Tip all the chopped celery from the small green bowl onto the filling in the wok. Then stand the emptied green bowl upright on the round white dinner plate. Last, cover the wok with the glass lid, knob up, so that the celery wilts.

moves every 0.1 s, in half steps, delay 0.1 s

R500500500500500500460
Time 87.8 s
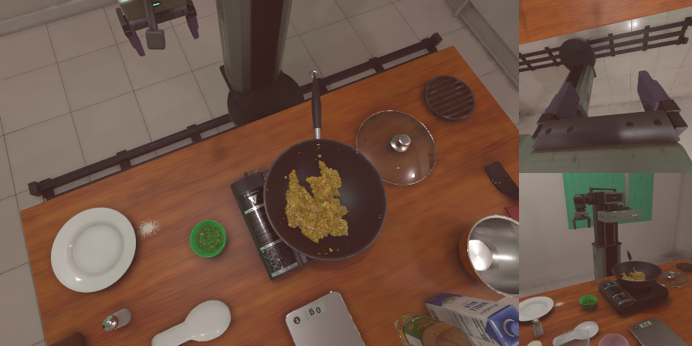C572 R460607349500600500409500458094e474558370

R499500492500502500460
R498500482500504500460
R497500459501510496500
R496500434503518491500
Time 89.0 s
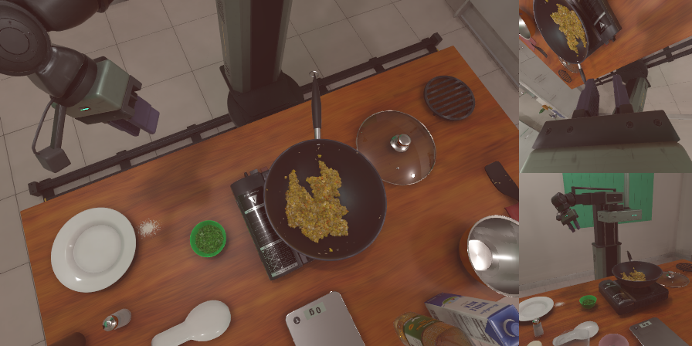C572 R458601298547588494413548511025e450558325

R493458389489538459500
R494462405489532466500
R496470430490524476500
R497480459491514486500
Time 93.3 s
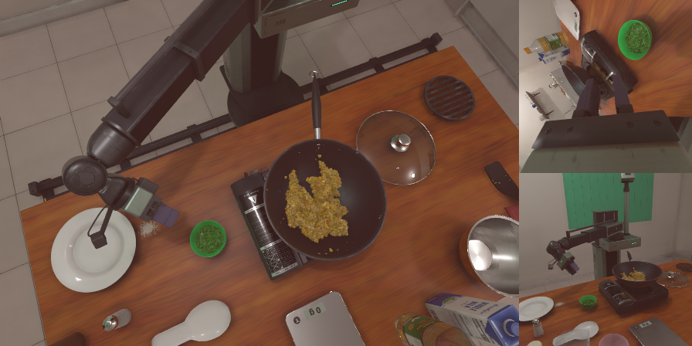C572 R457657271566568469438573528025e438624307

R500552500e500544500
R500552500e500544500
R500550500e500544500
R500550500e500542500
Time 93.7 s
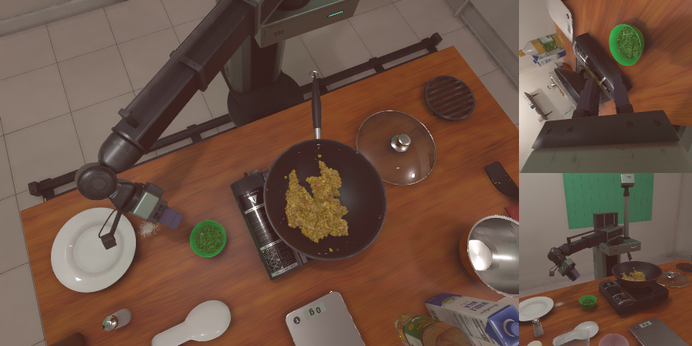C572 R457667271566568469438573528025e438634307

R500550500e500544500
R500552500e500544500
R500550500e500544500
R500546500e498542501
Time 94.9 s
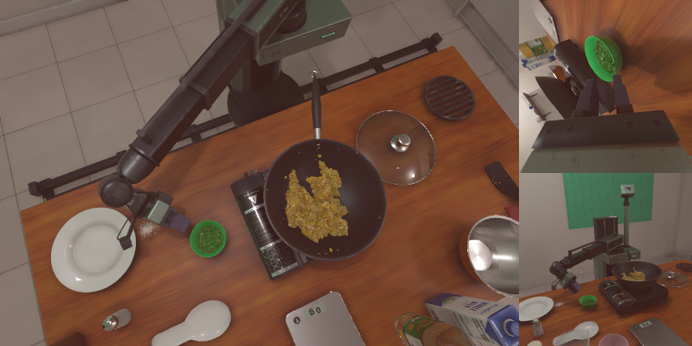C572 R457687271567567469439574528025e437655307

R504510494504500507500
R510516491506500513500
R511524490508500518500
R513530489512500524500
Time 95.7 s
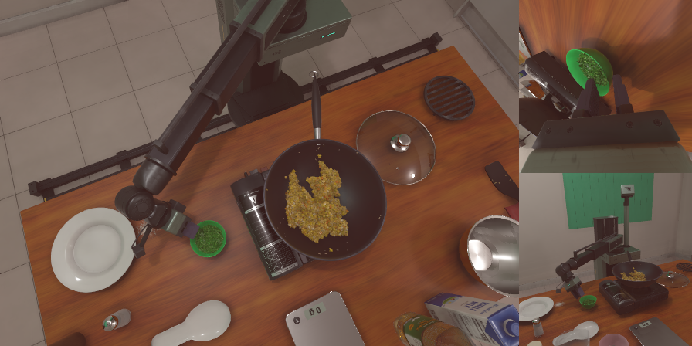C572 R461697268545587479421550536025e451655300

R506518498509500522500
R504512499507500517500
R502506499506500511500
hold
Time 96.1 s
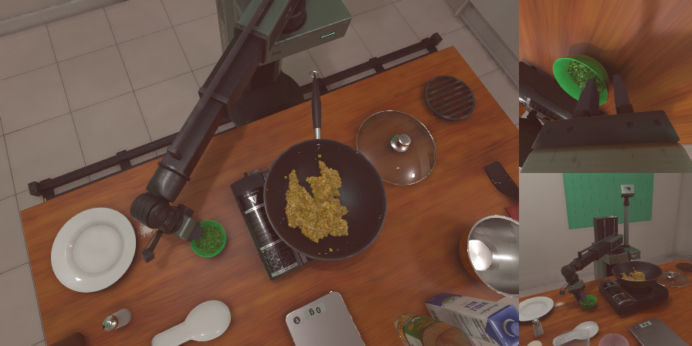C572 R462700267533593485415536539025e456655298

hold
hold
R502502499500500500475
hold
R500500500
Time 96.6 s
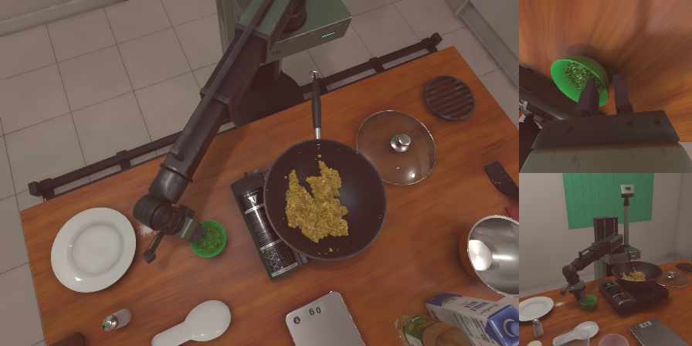C572 R462700267531594486414534539025e457655297

hold
hold
hold
hold
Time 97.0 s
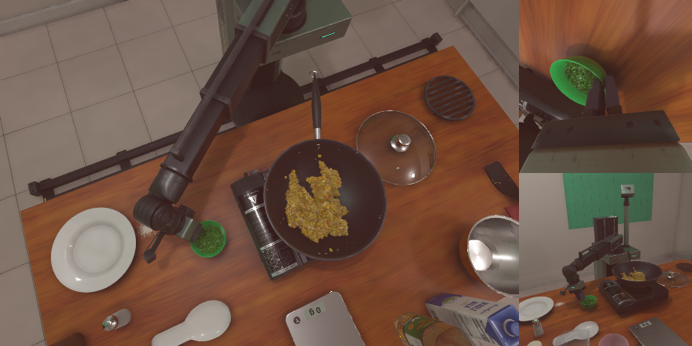C572 R462701267531594486414534539006e457655297

hold
hold
R500496500
R500488500e500490500
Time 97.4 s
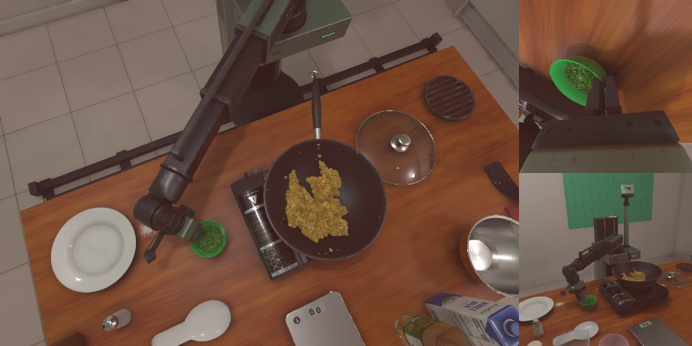C572 R462701267531594486414534539006e457655297

R500478500e500478500
R500468500e500468500
R500458500e498462501
R500448500e496456501
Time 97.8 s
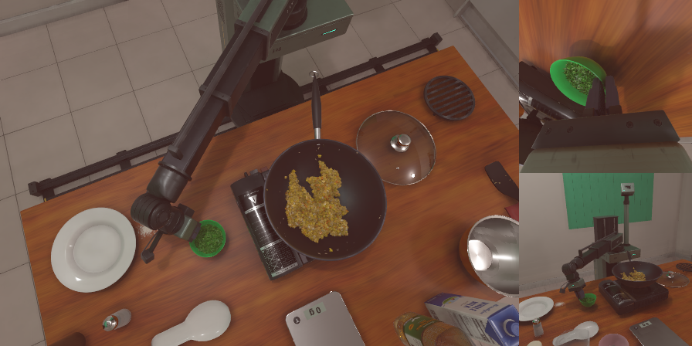C572 R462695267531594486414534539006e457648297

R500444500e494456502
R500444500e496456501
R500444500e496456501
R500446500e498458501
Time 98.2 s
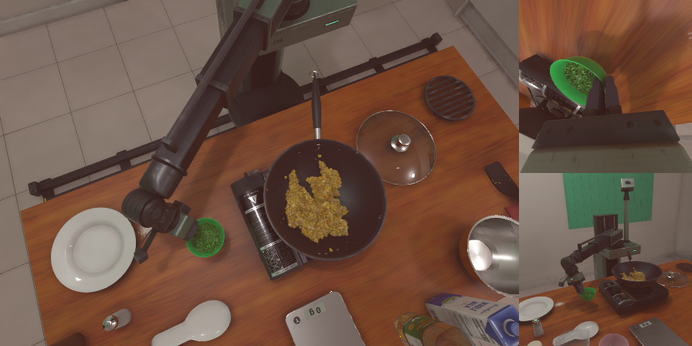C572 R462686267532594485415535539006e457640297

R500446500e498456501
R500444500e498456501
R500444500e498456501
R500446500e498456501
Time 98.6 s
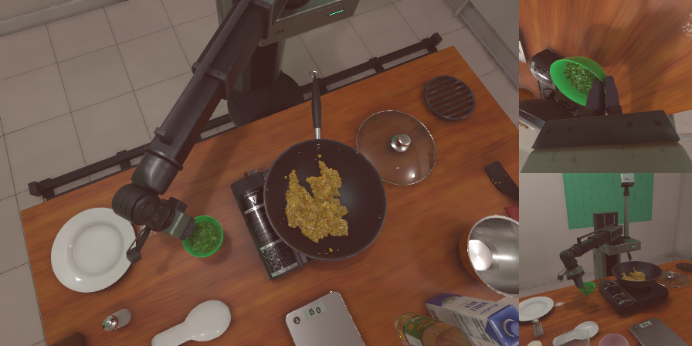C572 R462676267532594485415535539006e457630297

R500444500e498456501
R500444500e498456501
R500446500e498458501
R500446500e498458501
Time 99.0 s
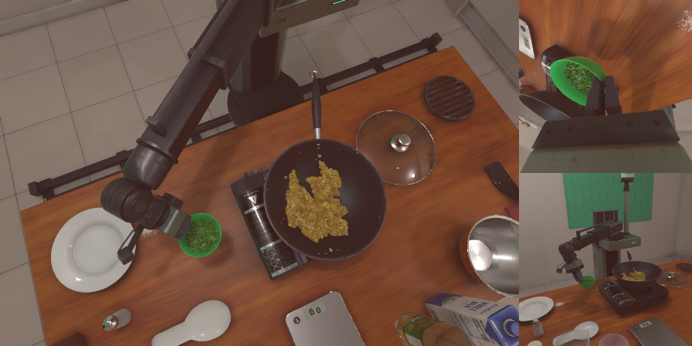C572 R462665267532594485415535539006e457618297

R500444500e498456501
R500446500e500456500
R500452500e502456499
R500464500e504462499
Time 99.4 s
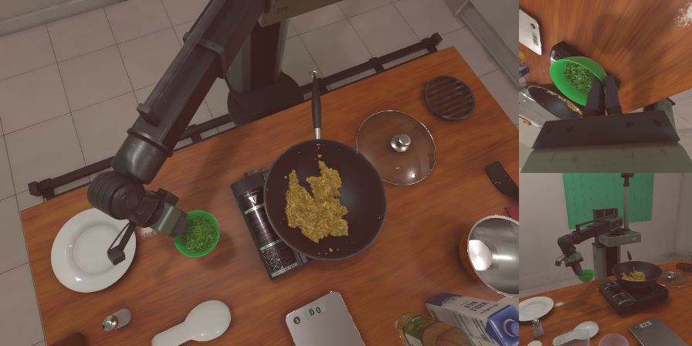C572 R462655267532594486415535539006e457608297

R500478500e502478499
hold
hold
R507502502500498500500
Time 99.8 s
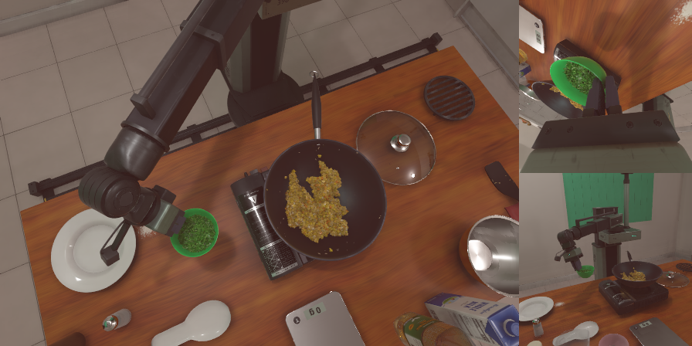C572 R462651267531594486414534539006e457605297

R516500505500496500500
R531500511499492498500
R545500517499488498500
R559500521500486500500
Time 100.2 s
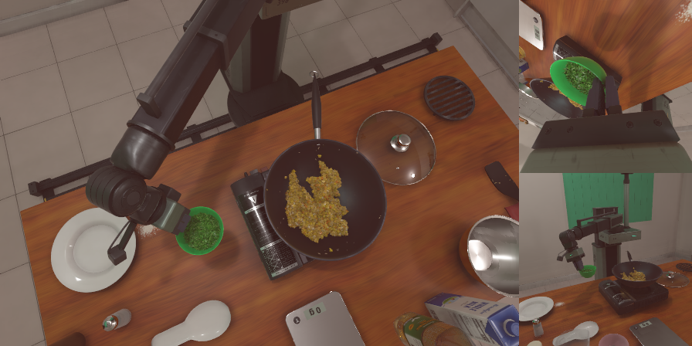C572 R466651269532594487413534536006e460605298

R571500525500482500500
R576500526500482500500
R578500527500482500500
R578498527500480500500
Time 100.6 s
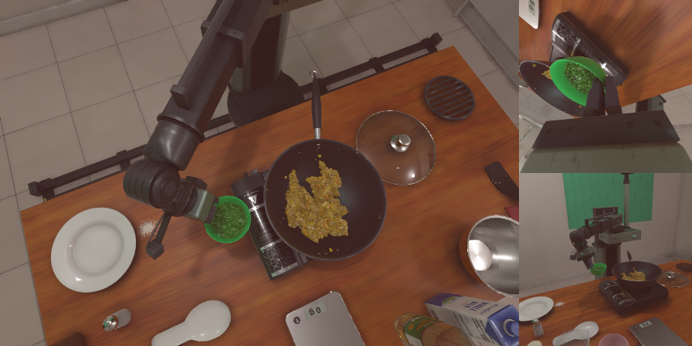C572 R480651274533594491409534525006e473605302

R578498525500480500500
R578500525500480500500
R578504525501480502500
R573506523501482508500
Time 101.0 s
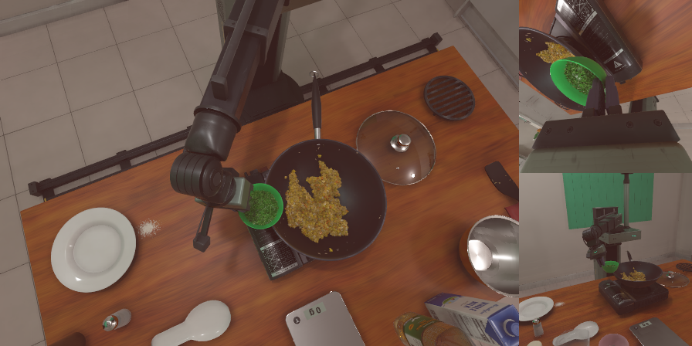C572 R498651280533594496406533511006e488605306

R565508519501482516500
R552508511501480523500
R536510501500480527500
R521508493497482530500
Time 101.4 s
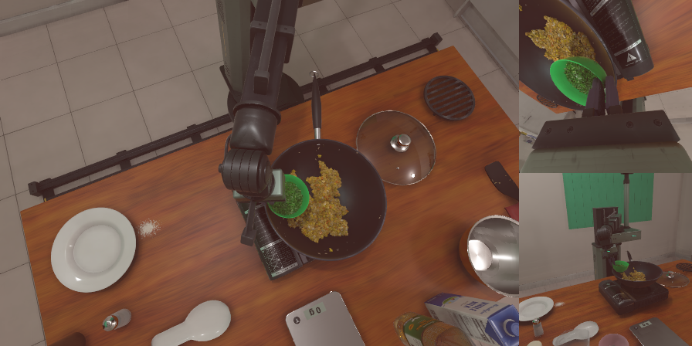C572 R513653284519598501402519495006e508605308

R511506490496482533500
R508502491496484533500
R508498493495488531500
R509494495495494531500
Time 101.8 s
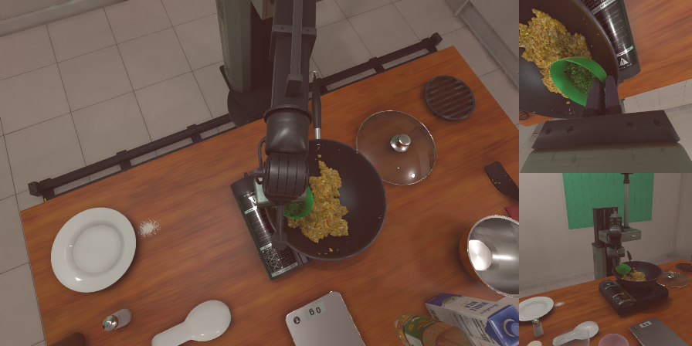C572 R515654282498600499401498483006e518605308

R510492499493496532500
R511488501493498532500
R511484503493500532500
R513482502493500532500
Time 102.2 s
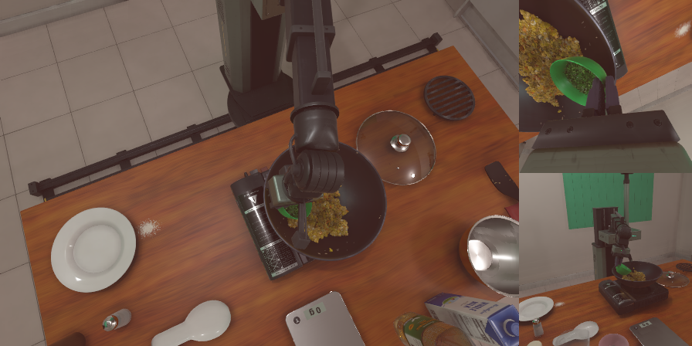C572 R518651282472596494406471480006e532605310

R516480503493500532500
R516476503494500533500
R518472505494500533500
R520470504493500532500
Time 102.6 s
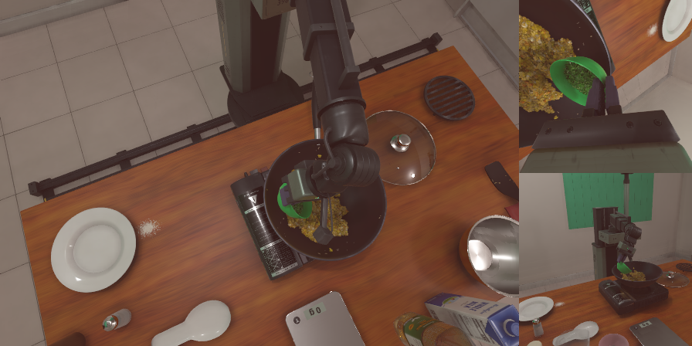C572 R521647282452587490415451482006e541605312

R518466505493500532500
R520464504493500532500
R522460503493500532500
R520458504493500532500
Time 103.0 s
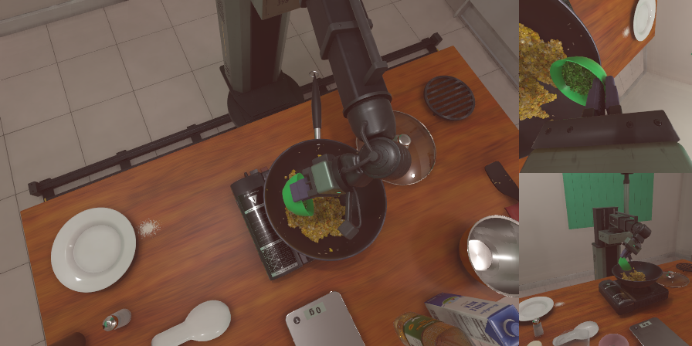C572 R525640283432572485429431485006e553605315

R520456504493500532500
R523454505493502532500
R525452505494502533500
R525450505496500533500
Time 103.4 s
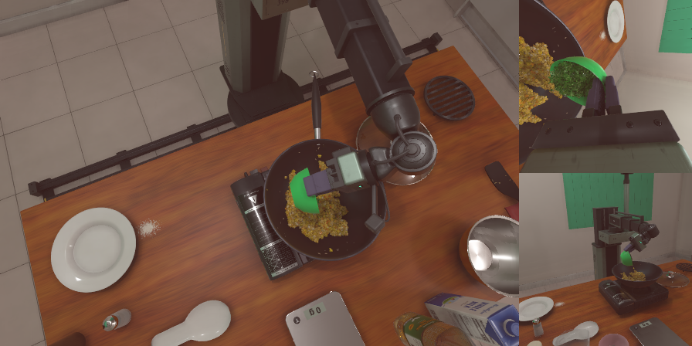C572 R530631284417553482448415490006e563605317

R523450505495500531500
R520456504494500527500
R516462503495500523500
R511474501497500516500
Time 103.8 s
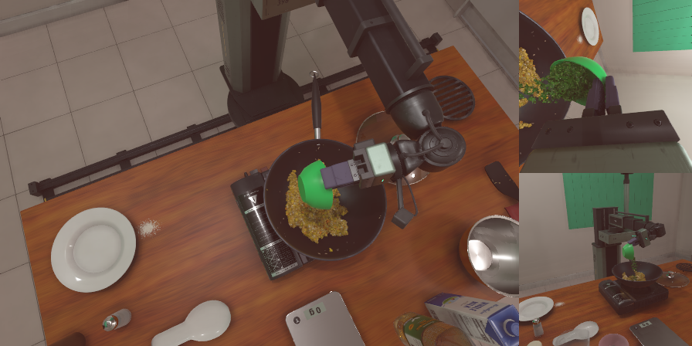C572 R535621285407532481468405494006e572605319

R504484501499500509500
R503492501
hold
hold
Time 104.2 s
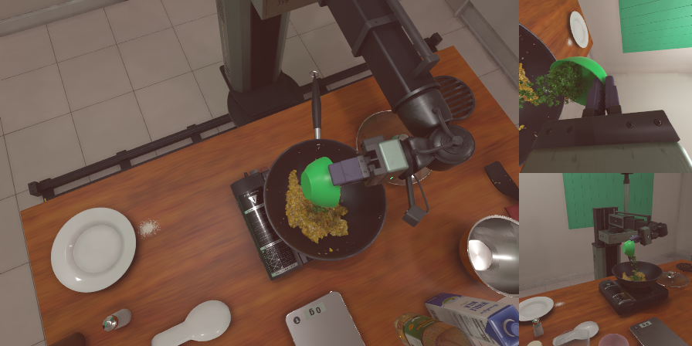C572 R537617286405524480476403495006e574605319

R500500500500500500500
hold
hold
hold
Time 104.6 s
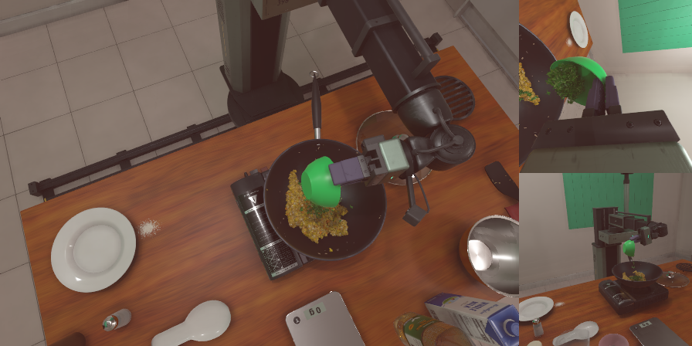C572 R537617286405524480476403495006e574605319

hold
hold
R500504500
R500516500e499516498
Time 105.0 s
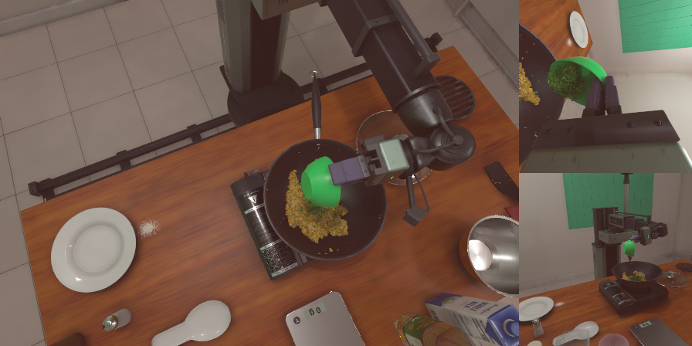C572 R537617286405524480476403495006e574605319

R500532500e499532498
R500546500e499542498
R500556500e499544498
R500556500e499544498
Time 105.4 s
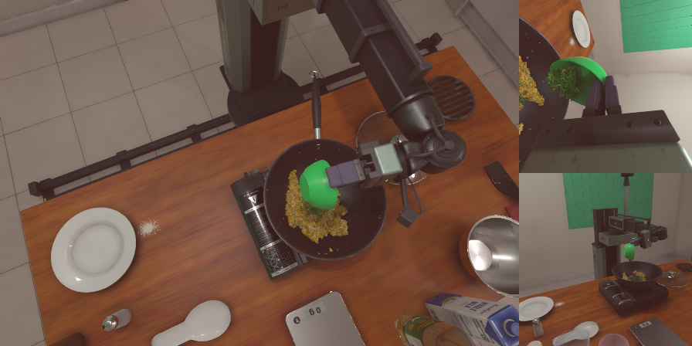C572 R537623286405525480476403495006e574611319

R500550500e499542498
R500550500e499544498
R500548500e499542498
R500548500e499544498
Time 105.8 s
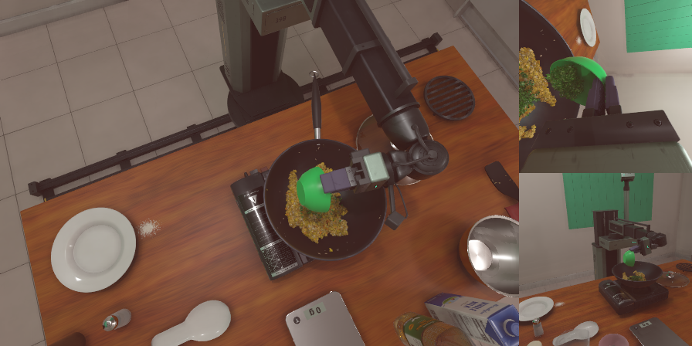C572 R537634286406526480474403495006e574621319

R500548500e499542498
R500542500e501542497
R500530500e501536497
hold
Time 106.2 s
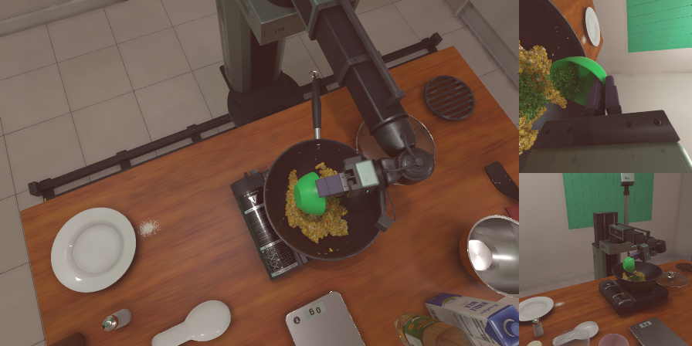C572 R537644286405525480476403495006e574633319

hold
hold
hold
hold
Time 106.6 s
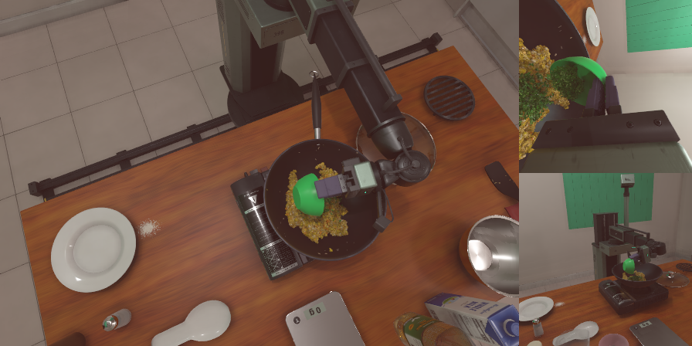C572 R537645286405524480476403495006e574633319

R502496499499500504500
R506488500498500507500
R511476503498500513500
R516464503496500520500
R520454504494500527500
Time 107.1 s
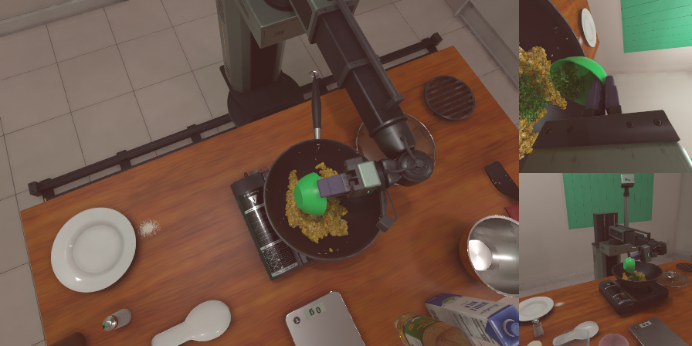C572 R538641286404517480483401496006e577633319

R523446505493502532500
R525440507493502536500
R527440504493500536500
R525440505493500536500
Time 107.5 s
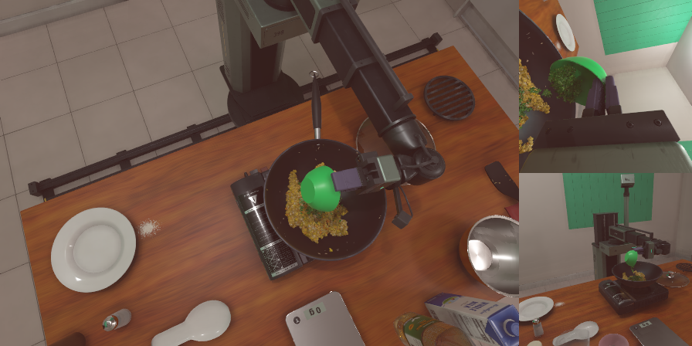C572 R544630287402493480506400501006e582633320

R523440505493500536500
R522446503493500532500
R520454502495500529500
R513466502497500522500
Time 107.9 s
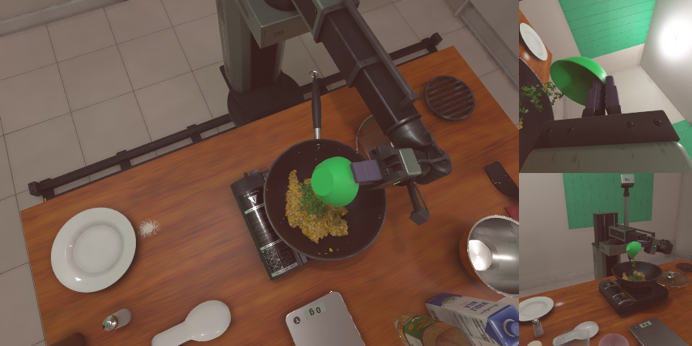C572 R548620288406472481527404506006e584633320

R508478504496500514500
R504490501498500507500
R500496500
R493498498
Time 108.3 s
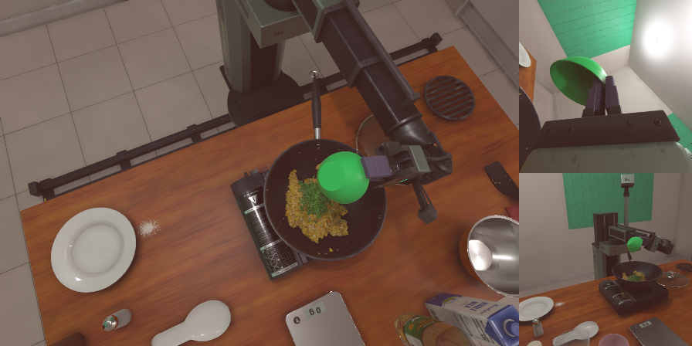C572 R550615289410462481537408508006e584633320

R484500497501502502500
R470500493500504500500
R455502489500506500500
R437504487501510497500
